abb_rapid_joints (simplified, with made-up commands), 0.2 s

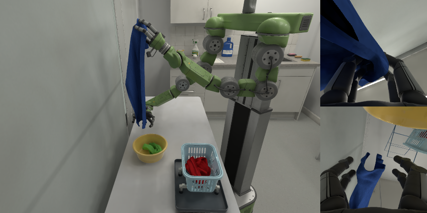R joints 24 17 26 19 130 -107 170, 603 -161 208, 48 87 8, -84 49 -25, 94, tips 19 -55 146, 18 55 146, -18 56 146, -18 -56 146. L joints -35 -8 85 46 30 12 -164, 594 -136 763, 66 -35 66, 7 91 41, 0, tips 19 5 147, 18 -8 148, -18 -5 145, -18 7 148. Torso joints 793. Base. Camera 904 804 821, -36 -82 -45, -91 41 -2
T_ROB_R: MoveAbsJ [24.4,16.7,25.5,19.2,130.1,-107.0,170.5], v10, fine, tool0;
T_ROB_R: g_MoveTo 94.2;
T_ROB_R: Set_thumb [18.6,-55.3,146.5];
T_ROB_R: Set_index [18.4,55.0,146.2];
T_ROB_R: Set_middle [-18.4,55.7,146.4];
T_ROB_R: Set_ring [-18.4,-55.8,146.4];
T_ROB_L: MoveAbsJ [-35.3,-8.1,85.3,46.2,30.3,11.7,-164.0], v10, fine, tool0;
T_ROB_L: g_MoveTo 0.0;
T_ROB_L: Set_thumb [19.3,5.0,146.8];
T_ROB_L: Set_index [18.4,-8.2,147.7];
T_ROB_L: Set_middle [-18.4,-4.8,145.3];
T_ROB_L: Set_ring [-18.4,6.7,148.4];
Set_torso [792.7];
Set_base [0.0,0.0,0.0];

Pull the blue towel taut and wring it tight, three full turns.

T_ROB_R: g_MoveTo 94.6;
T_ROB_R: Set_thumb [18.6,-55.1,147.1];
T_ROB_R: Set_index [18.4,55.3,146.1];
T_ROB_R: Set_middle [-18.4,55.8,146.1];
T_ROB_R: Set_ring [-18.4,-56.0,146.1];
T_ROB_L: MoveAbsJ [-35.3,-8.0,85.3,46.1,30.3,11.7,-164.1], v10, fine, tool0;
T_ROB_L: Set_thumb [18.4,-32.4,117.8];
T_ROB_L: Set_index [18.4,44.3,100.2];
T_ROB_L: Set_middle [-18.4,42.0,103.2];
T_ROB_L: Set_ring [-18.4,-44.4,99.8];
